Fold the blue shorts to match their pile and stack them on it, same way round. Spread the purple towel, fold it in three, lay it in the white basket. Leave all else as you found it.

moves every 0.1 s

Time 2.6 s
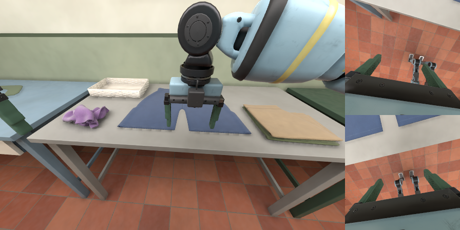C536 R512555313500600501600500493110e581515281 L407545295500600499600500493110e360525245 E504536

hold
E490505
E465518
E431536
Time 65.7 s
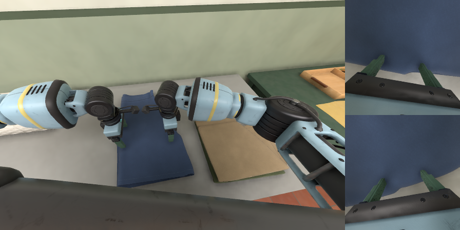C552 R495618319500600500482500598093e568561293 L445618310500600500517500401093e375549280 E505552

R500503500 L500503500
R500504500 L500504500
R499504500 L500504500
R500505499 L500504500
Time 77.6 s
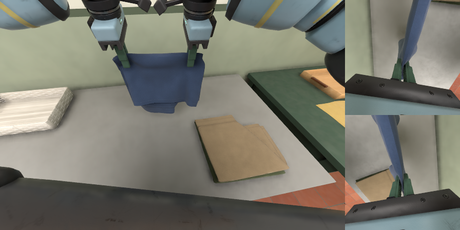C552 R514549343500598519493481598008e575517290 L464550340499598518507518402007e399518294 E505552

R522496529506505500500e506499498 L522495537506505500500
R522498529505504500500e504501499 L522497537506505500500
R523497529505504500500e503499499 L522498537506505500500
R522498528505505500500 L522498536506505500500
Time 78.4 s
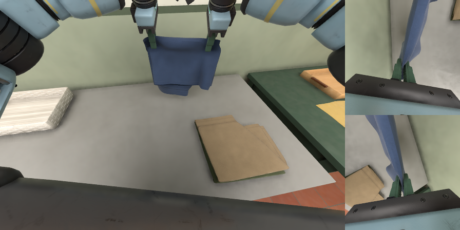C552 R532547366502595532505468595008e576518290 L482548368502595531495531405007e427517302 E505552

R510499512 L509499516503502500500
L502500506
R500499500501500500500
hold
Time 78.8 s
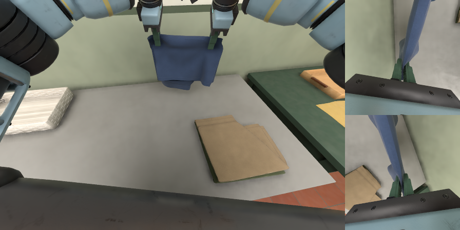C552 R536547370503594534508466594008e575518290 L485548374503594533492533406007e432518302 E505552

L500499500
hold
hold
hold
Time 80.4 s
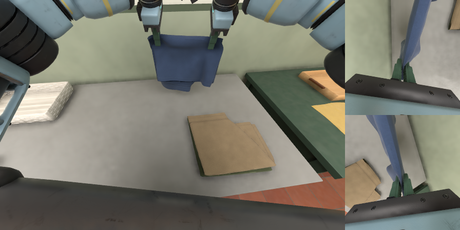C552 R536547370503594534508466594008e576518290 L485548374503594534492534406007e432518302 E505552

B488468512
B487466513
B487465514
B487463515
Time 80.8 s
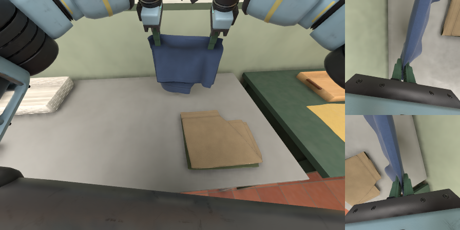C552 R536547370503594534508466594008e577518290 L485548374503594534492534406007e433518301 E505552

B487462515
B486461515
B486461515
B486461515
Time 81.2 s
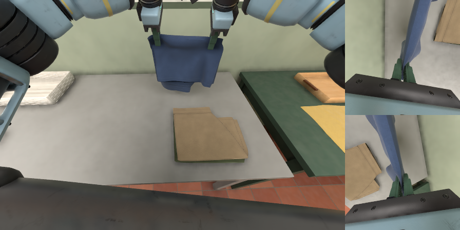C552 R536547370503594534508466594008e575518291 L485548374503594534492534406007e432518302 E505552

B486462515
B486462515
B486463515
B487464514
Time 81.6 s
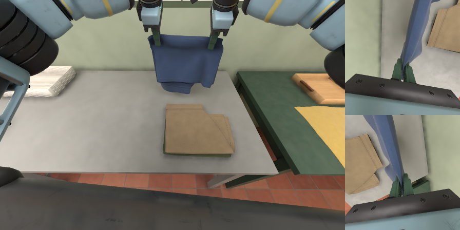C552 R536547370503594534508466594008e575518291 L485548374503594534492534406007e432518302 E505552

B487465513
B488467513
B489469512
L499500500501500500500 B490472511
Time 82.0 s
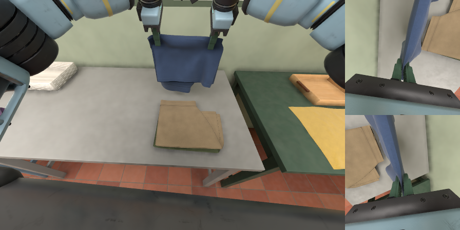C552 R536547370503594534508466594008e575518291 L485548374503594534492534406007e431518302 E505552

B491475510
B491477509
B492480508
B494483507
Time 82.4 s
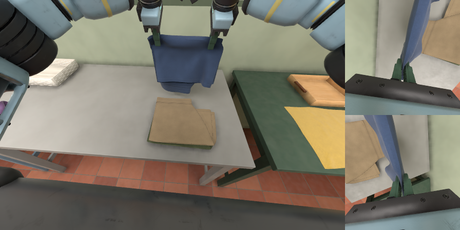C552 R536547370503594534508466594008e576518290 L485548374503594534492534406007e432518302 E505552

B495486506
B496489504
B497493503
hold
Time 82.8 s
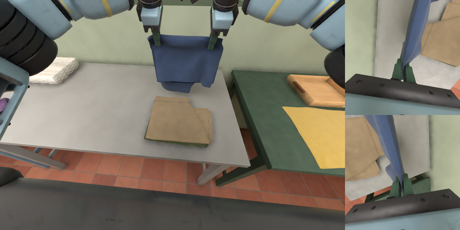C552 R536547370503594534508466594008e575518290 L485548374503594534492534406007e431518302 E505552

hold
hold
hold
hold
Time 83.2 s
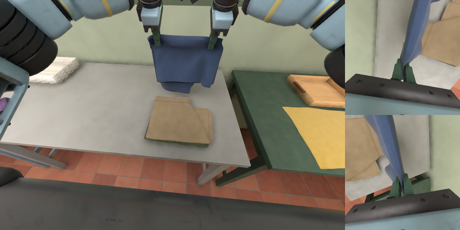C552 R536547370503594534508466594008e576518290 L485548374503594534492534406007e431518302 E505552

hold
hold
hold
hold
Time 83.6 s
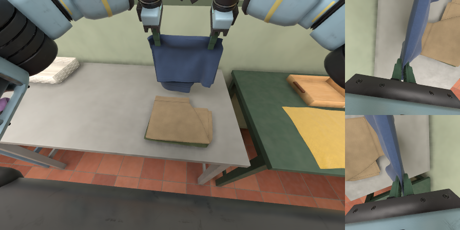C552 R536547370503594534508466594008e575518290 L485548374503594534492534406007e431518302 E505552

hold
hold
hold
hold
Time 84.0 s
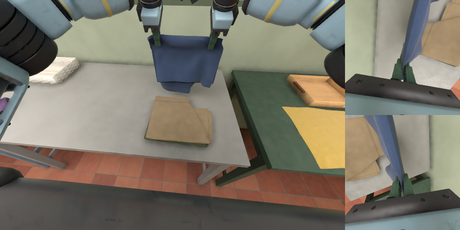C552 R536547370503594534508466594008e575518291 L485548374503594534492534406007e431518302 E505552

hold
hold
hold
hold
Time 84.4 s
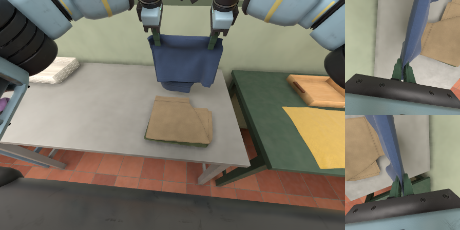C552 R536547370503594534508466594008e575518291 L485548374503594534492534406007e431518302 E505552

hold
hold
hold
R501503510503500500500 L501503510503500500500
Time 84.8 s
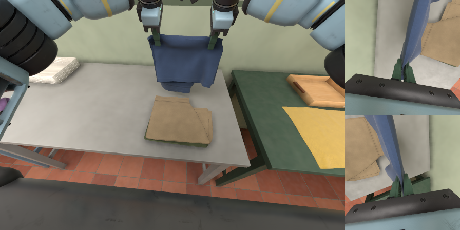C552 R536547370503594534508466594008e575518290 L485548374503594534492534406007e431518302 E505552

R502507521506500499500 L502507521506500499500
R502511525508500499500 L502510526508500499500
R502511525509500499500 L501510526509500499500
R502512523510500499500 L502511524509500499500
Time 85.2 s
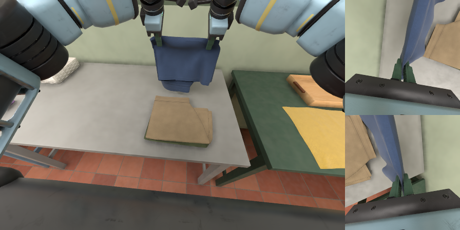C552 R536551380504590543508456590008e572522292 L486552384504590544492544410007e434521303 E505552

R502512522510500500500 L502512522510500499500
R502514519509499500500 L502514519510500499500
R501515515508499499500 L501515515509499499500
R500516509508500499500 L500516510508499499500
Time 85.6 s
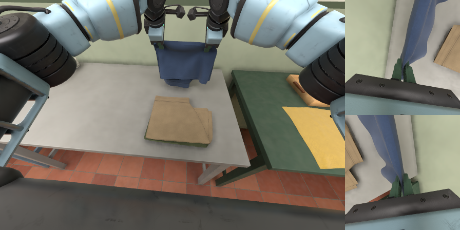C552 R537557388504584555507445583008e573527293 L487559392505583555493555417007e434526304 E505552

R500518503507500500500 L500518504506500500500
R500520496506500500500e519507497 L500519497505500500500e483507500
R500521489505500500500 L499521490505500500500e478506499
R499522482504500500500 L498523482505500499500
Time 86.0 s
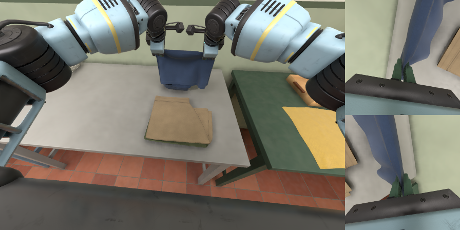C552 R537566387505578562507438578008e581530292 L486568391505579562493562422007e427530305 E505552

R498524477503500500500 L498524477504500499500
R498525474503500499500 L497525475503500500500
R498524474503500499500 L498524475503500500500
R498523475503500500500 L498523476504500500500
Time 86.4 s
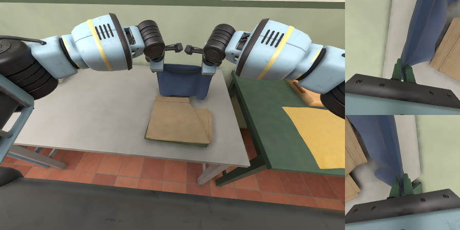C552 R536577377506575566506434575008e591535289 L486578381506575566494566425007e417535304 E505552

R499523476504500500500 L498524477504500500500
R499522477504500500500 L498523477504500499500e486509497
R498523476503500500500 L497523477504500499500
R498522476504500499500e509509496 L497522477503500500500
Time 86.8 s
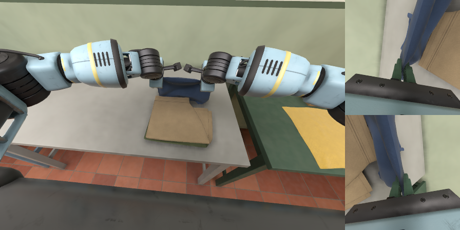C552 R535587366505571570506430571008e597540287 L485588370506571570494570429007e410539302 E505552

R498520476504500499500e508508496 L497521477503500500500
R498519476503500500500e508509496 L498520476504500500500
R499517475503500500500 L498518476504499500500
R499516475504500499500 L498516475504500500500
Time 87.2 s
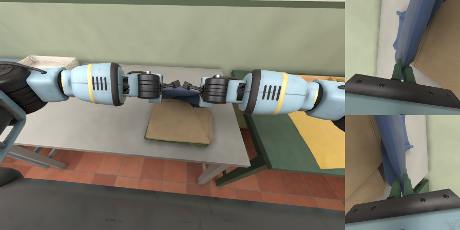C552 R534595355506568573506426567008e601544285 L484597360506567574494574433007e407544301 E505552

R498514475504500499500 L497513475504500500500
R498513474504500500500 L497513475504500500500
R498511475504500500500 L498512476504499500500e496509498
R499510475504500500500 L498511476504499500500e498506499
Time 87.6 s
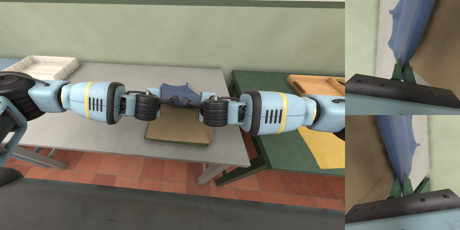C552 R533601344506563578505422563008e603549284 L483602349506563577495578437007e404549300 E505552

R499509475504500500500 L498509476504500500500
R498508476503501499500 L498508476503500500500
R498506478503501499500e499507500 L498507478503500500500
R498505479503500500500e499505500 L497506479503500500500
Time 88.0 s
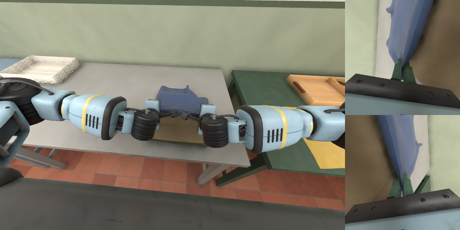C552 R533604334507559581505419559008e603553283 L482606338507559581495581441007e404553299 E505552

R498505480502500500500 L498505480503500500500
R499504481502500499500 L498504482
R499502484 L498503485502499500500
R499501491501500500500 L499502491
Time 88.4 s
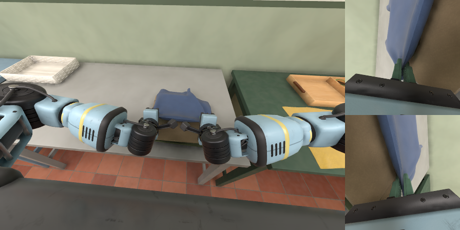C552 R532606327507557582505418556008e602556283 L481607331507557582495582444007e404556299 E505552

R500501497 L500501496
L500499500500500500500
hold
hold
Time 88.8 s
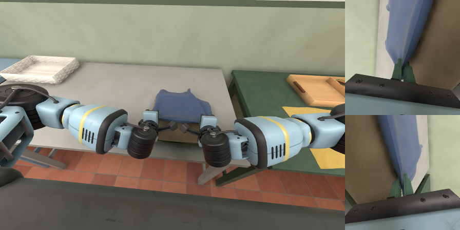C552 R532606325507556582505417556008e602556283 L481607330507556582495583444007e404556299 E505552

R499500494501500500500 L499501495
R498501489 L497502489501500500500
R497502485 L497503485
R497502483501500500500 L496503483501500499500e501504499
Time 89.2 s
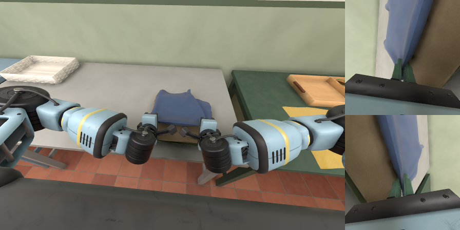C552 R531607321507556583505417555008e601558283 L481608326507556583495583445007e404558299 E505552

R497503481502500500500 L496504482
R497504481e492506502 L496504481502500500500
R497504482501500499500 L497504481
R498503483 L497503483
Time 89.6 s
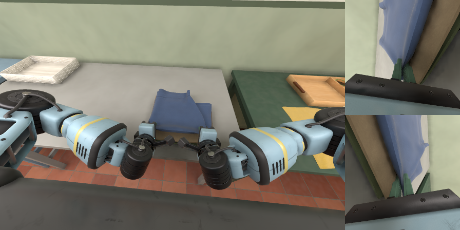C552 R529609314507554584505416554008e599561284 L479610318508554584496584446007e405561298 E505552

R498503484501500500500 L498504485501500500500
R498503487 L498503487
R499502492501500500500 L498502492
hold
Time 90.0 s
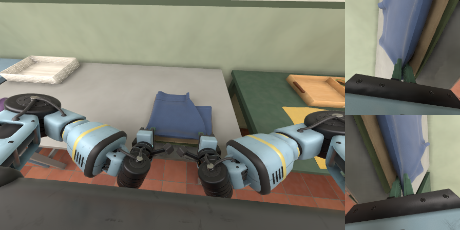C552 R529609308507552585505415552008e597564284 L478611313508553585496585447007e406563298 E505552

L500501499500499500500
hold
hold
hold
R500499499500500500507 L500500500500500500508
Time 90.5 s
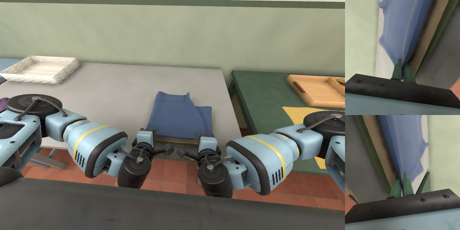C552 R529610308507552585505415552008e597564284 L478611313507552585496585448007e406564298 E505552

R500498499500500500514 L500498500500500500515
R500498499 L500498499
R500498499 L499499498
R500498499 L499499498
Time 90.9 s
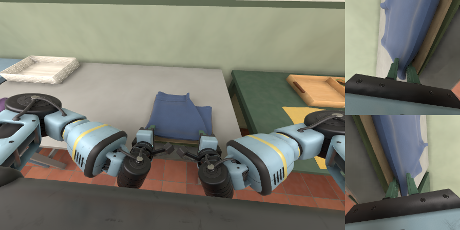C552 R529608308507552585505415552021e597564284 L478610313507552585496586448021e406563298 E505552

L500499498
hold
R500499500
hold
hold
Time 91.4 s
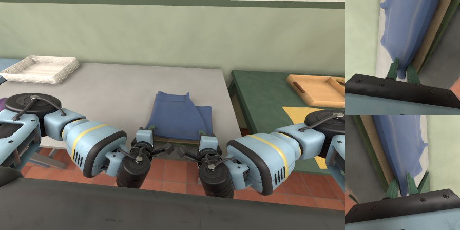C552 R529608308507552585504415552022e597564284 L478609312507552585496585448021e406563298 E505552

B499500500
B490500500
B476500500
B464500500
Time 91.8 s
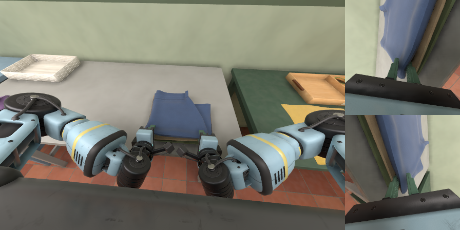C552 R529608308507553585505415553022e597563282 L478609312507552585496585448021e406563297 E505552

B460500500
R500499499 L499500498 B468500500
B485500500
R501502504499500500500 L500502505499500500500
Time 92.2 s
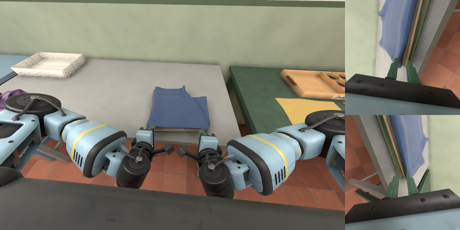C552 R529608309507552585504415552022e597564285 L478609313507552585496585448022e406563299 E505552

hold
hold
hold
hold
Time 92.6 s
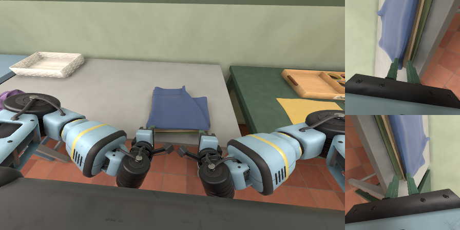C552 R529608308507553585504415553022e597564284 L478609313507553585496585447022e406563298 E505552

hold
hold
hold
R500494499496500500500 L500495499496500500503
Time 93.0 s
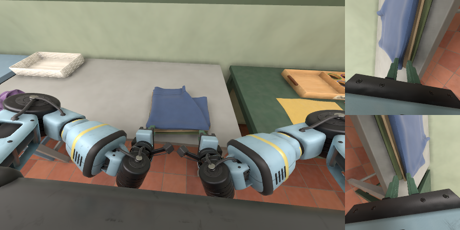C552 R529608308507553584504416553022e597564284 L478609313507553584496584447024e406563298 E505552

R501489499492500501496 L500489500492500500505
R501486500490500502500 L499486501490499500500
R500486501489501502500 L499486500490499500500
R500485501489501502500 L499486500490499500500
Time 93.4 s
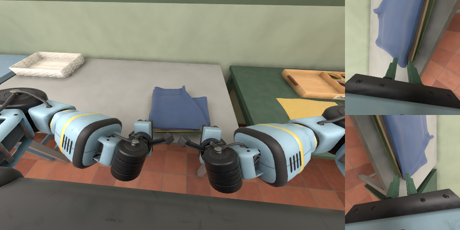C552 R529602308506564576507423564018e600559283 L478604313506564577496577436027e403558298 E505552

R500486502490501502495 L498485501489499500506
R501487504492502503500 L498486502489498499500
R500489506493503503497 L497486503490497498503
R499489510493505504500 L496486503491496497500
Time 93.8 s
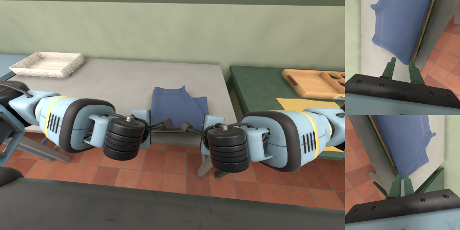C552 R529596310506575566513434574009e602555283 L477597314505576565500565424036e399553297 E505552

R499488515494506506500 L493487505490494496504e491488496
R498489519494508507500 L492487507490491495500e489489496
R498490522494510508497 L491487508490490494504e489491495
R497490525495511508500e497496503 L489487509490489494500
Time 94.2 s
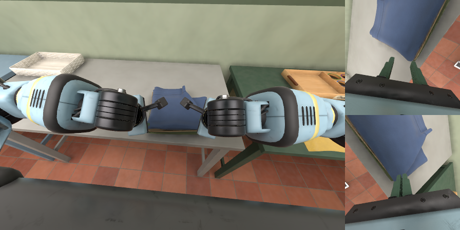C552 R528591319505581558530443577003e602552283 L473591317504585553516552416044e395548296 E505552

R496490528496512509495e494495504 L488487509490487493503
R496491530496513509500 L487487509491486492500
R496493530496514509500 L486488508492486493503
R495495529497514509500 L485488508493486493500
